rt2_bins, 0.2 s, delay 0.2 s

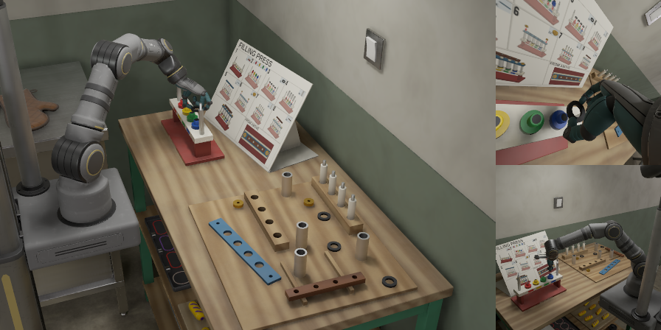R 462 316 151, 1 0 -100, 76 -65 1, 19, tips 14 17 91, 14 60 91, 5 37 53. Base. Camera -32 -1399 1085, 30 79 -54, 93 -36 0

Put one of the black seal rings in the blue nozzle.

0 128 128 128 128 128 128 244 128 128 128 128 128 128 128 128 128 128 128 128
